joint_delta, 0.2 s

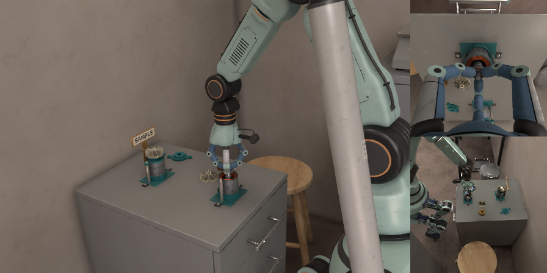R joints -5 7 123 -2 36 -65, 388 35 88, -1 0 -100, 32 95 0, 13, tips 0 -15 131, 13 7 132, -13 7 132. Torso joints 21. Base. Camera -290 747 624, 67 -63 -40, -70 -71 -6

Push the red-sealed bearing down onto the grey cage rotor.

R501518504499479500501t500500501i501500501m499500501
